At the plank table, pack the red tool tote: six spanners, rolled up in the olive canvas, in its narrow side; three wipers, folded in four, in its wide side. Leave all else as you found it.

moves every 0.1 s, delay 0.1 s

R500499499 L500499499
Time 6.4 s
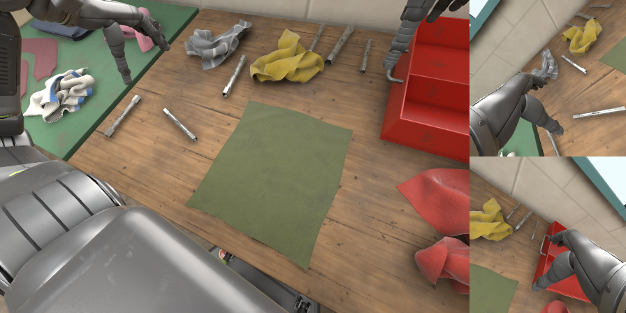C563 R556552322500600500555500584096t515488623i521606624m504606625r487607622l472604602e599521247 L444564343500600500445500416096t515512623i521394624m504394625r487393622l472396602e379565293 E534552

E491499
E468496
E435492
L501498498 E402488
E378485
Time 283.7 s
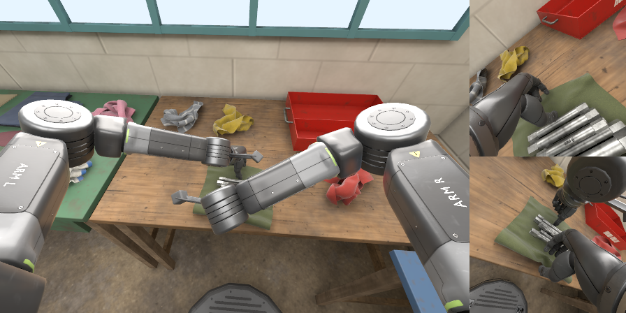C549 R497632313498600493523507597034t515522624i521571625m504571625r487572622l472574609e565558309 L507640355517598495474499404027t515482624i515423625m506456575r490460566l479461559e423559315 E504546

R500495500498500500500t500493500i500507500m500507500r500507500l500507500
R501495500t500498500i500502500m500502500r500502500l500502500 Lt500504500
R501496501t500493500i500506500m500506500r500506500l500506500 Li500499500
R501497500499500501500t500498500i500502500m500502500r500502500l500501500
R500497500t500495500i500505500m500505500r500504500l500504500 Lt500503501
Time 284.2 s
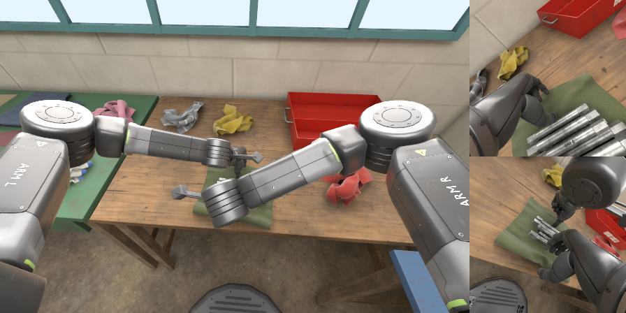C549 R497630314498600491523509597048t515515624i521578625m504579625r487579622l472582609e566557309 L507640355517598495474500403029t515483624i515423625m506456575r490460566l479461559e423559315 E504546

Ri500503500m500503500
hold
Lt500503500
hold
hold
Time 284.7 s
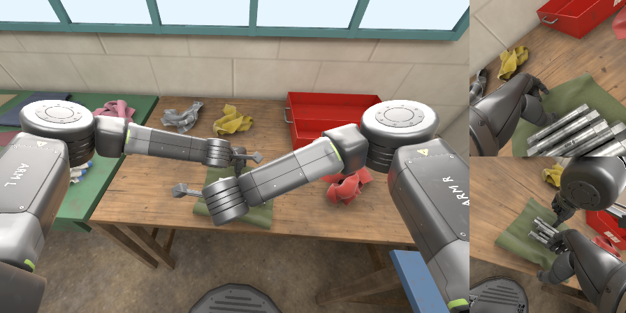C549 R497630314497599490523510597055t515512624i521582625m504582625r487582622l472584609e567556309 L507640355517598495474500403029t515484625i515422625m506456575r490460566l479461559e423559315 E504546

Lt500496500i500504500
Lt500495500
Li500505500
Lt500495500i500505500
R501499500 Lt500495500
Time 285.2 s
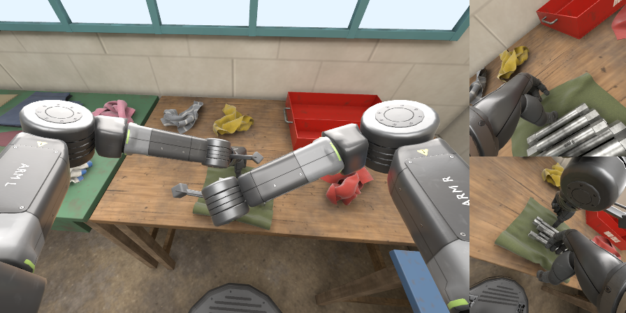C549 R497630314497599490523510597055t515512624i521582625m504582625r487582622l472584609e567557309 L507640355517598495474500404026t515482625i515426625m506457574r490460566l479461559e423559316 E504546

Lt500495500i500505500
Lt500494499
Lt500493499i500505500
Li500505500
Lt500496500i500505500
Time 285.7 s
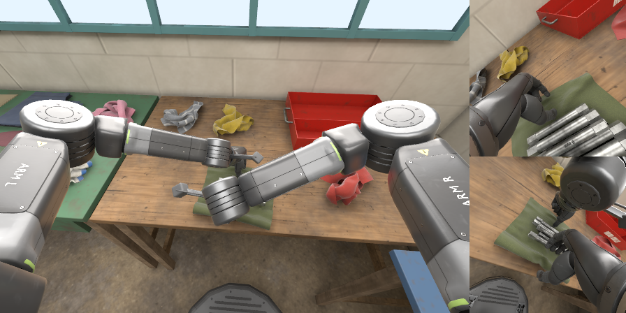C549 R497630314497599490523510597055t515512624i521582625m504582625r487582622l472584609e567556309 L507640355517598495474500404017t515476624i515430625m506457574r490460566l479461559e423559315 E504546

Lt500497500i500505500
Lt500497500i500506500
Lt500497500
Lt500496500i501506500
Li501506500
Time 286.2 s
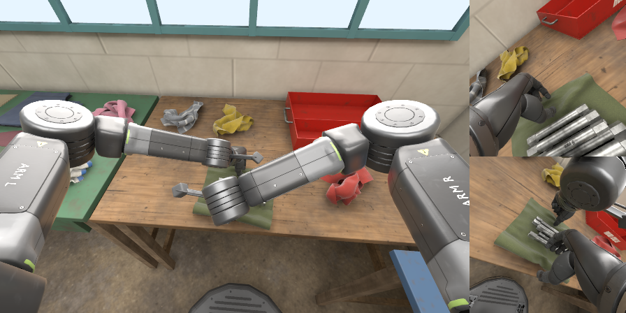C549 R497630314497599490523510597055t515512624i521582625m504582625r487582622l472584609e567556309 L507640355517598495474500404010t515471624i515436626m506457574r490460566l479461559e423559315 E504546

Lt500496500i501507500
Lt500496500i501507499
Lt500496500i501508499
Lt499495500i500506500
Lt499495500i500505500
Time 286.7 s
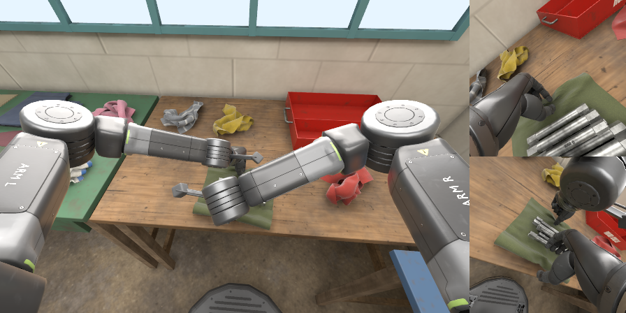C549 R497630314497599490523510597055t515512624i521582625m504582625r487582622l472584609e567556309 L507640355517598495474500404001t516467625i516445626m506457574r490460566l479461559e423559315 E504546

Lt500494500i501506499
Lt500493499i501506498
Lt500497499i500502499
Lt501483494i502514494m500500498r500500498l500500499
Lt503469485i505528485m500500497r500500497l500500497
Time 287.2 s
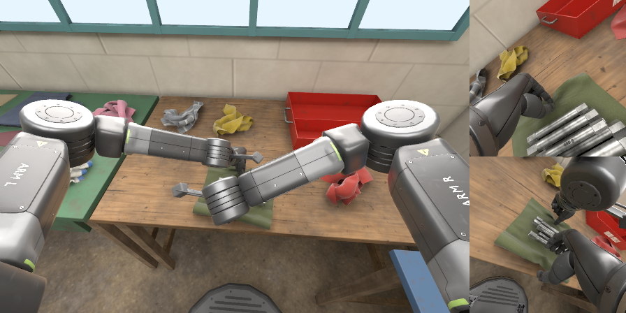C549 R497630314497599490523510597055t515512624i521582625m504582625r487582622l472584609e567556309 L507640355517598495474499404000t515464625i517451625m506457574r490460566l479461559e423559316 E504546

Lt505460477i507535476m500500497r500500497
Lt506462478m500500497r500500497l501500497
Lt508462479i507534476m500500497r500500497
Lt511471484i506524482m500500497r500500497l501499498
Lt510479488i504515488m500500497r500500497l500500498
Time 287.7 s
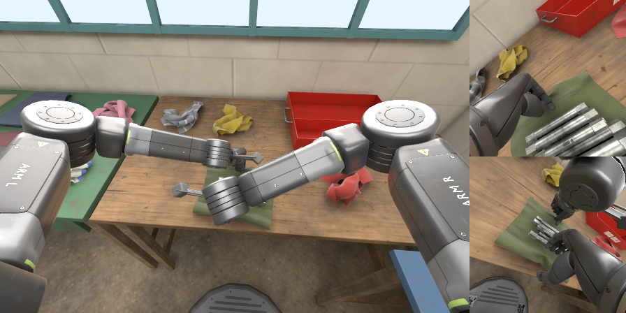C549 R497630314497599490523510597055t515512624i521582625m504582625r487582622l472584609e567556309 L507641355517598494474499404000t509445617i521470616m506456570r490460561l479461555e423559315 E504546

Lt510480489m500500497r500500497l500500498
Li503514489m500500497l500500498
Lm500500497r500499498l500499498
L500499500i503513490m500500497
L500498500t508489494i503507495m500500497r500499497l500499498
L501497501t506497499i501500500m500500497l500499498
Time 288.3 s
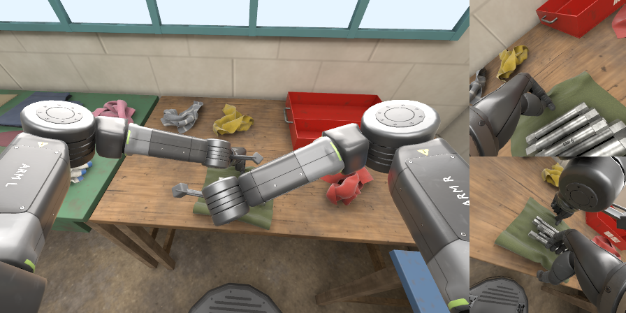C549 R497630314497599490523510597055t515512624i521582625m504582625r487582622l472584609e567556309 L507641355517598495474499404000t510443616i520470616m506454567r491459558l479460552e423559315 E504546

L501496502t508487492i504512491m500500497r499499498
L502495504t509483490i505517487r499498500l500499500
L502494507m500501498
L502494509t508485491i504511491r500498500
L503495511t507492496i502502498m500500498r500499498l500499499
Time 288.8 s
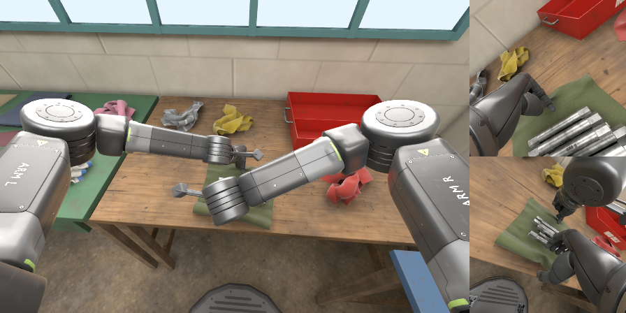C549 R497630314497599490523510597055t515512624i521582625m504582625r487582622l472584609e567556309 L507639357517598495474499403000t510441615i521473614m506453565r490458556l478458550e424558316 E504546

L503497512t506500500i501495504l500499498
L503498511t504507503i500487508m500499498r500499498
L503498510t503514506i499481510m500499498r500499498l500499498
L502498507t502517506i500480509m500502499r500499501l500500501e507497502
L501498504i501485507m500504501r500501503l501502503
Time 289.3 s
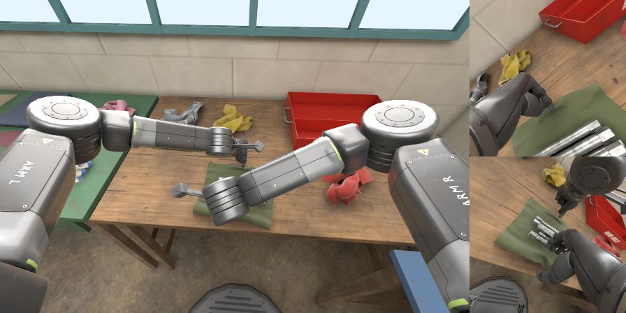C549 R497630314497599490523510597055t515512624i521582625m504582625r487582622l472584609e567556309 L509638363517598495474499404000t510445616i519465619m506451563r490456553l478457548e427558316 E504546

Lm500504503r500502505l501502505
L501499500m500502504r500502504l501502504
Lt502515504i500489504m500501510r500502510l501502508
Lt502513504
L500499499
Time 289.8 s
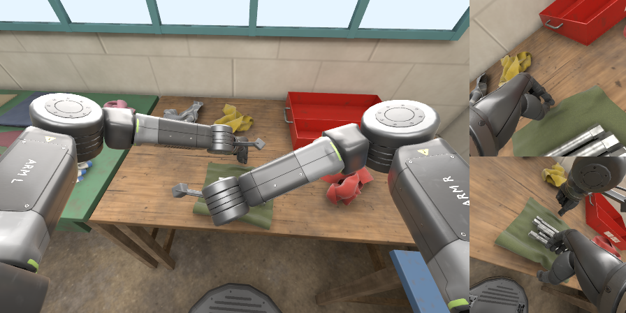C549 R497630314497599490523510597055t515512624i521582625m504582625r487582622l472584609e567556309 L509638365517598495474499404000t509457620i520453624m506456568r490459560l479460555e428557317 E504546

Lt501502501i499498501m500500502
Lt501500501
L499499499t502499501i499501500
Lt502498501i499501500
Lt502497500
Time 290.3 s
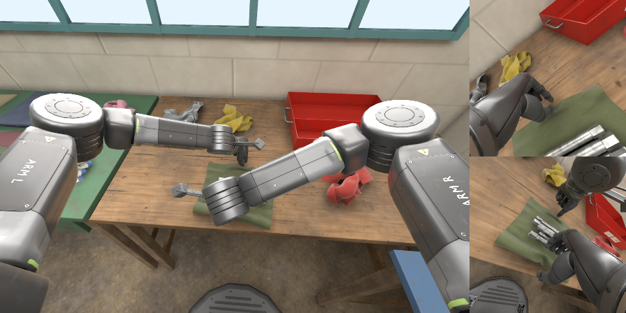C549 R497630314497599490523510597055t515512624i521582625m504582625r487582622l472584609e567556309 L509638365517598495474499404000t512466624i519447626m506456574r490460566l479461559e428557317 E504546

Lt501497500i499501500
Lt501496500i499501500
hold
L500499498499500500500t500497500
R500500498 L499499495498500500500t501496501i499501500
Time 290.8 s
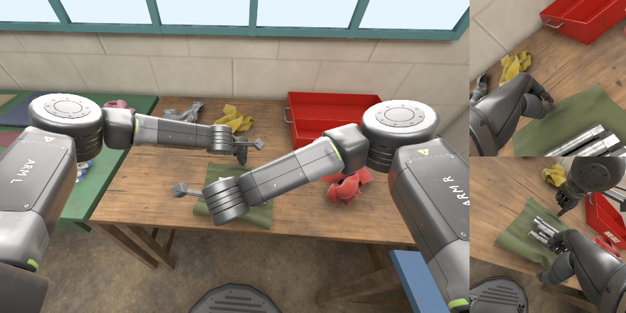C549 R497630314497599490523510597055t515512624i521582625m504582625r487582622l472584609e567556309 L509638365517598495474499404000t514462624i517448626m506456574r490460566l479461559e427557316 E504546

R500502498 L498498490495499501500t501501500i499496500
R500503498 L497498485492499501500i499496500
R501505498501499500500 L497498481489499501500t501503499i499494500
R501506497 L496499479487498501500i499493501
R500507497501499499500 L496500480487498502500t500502500i499494500
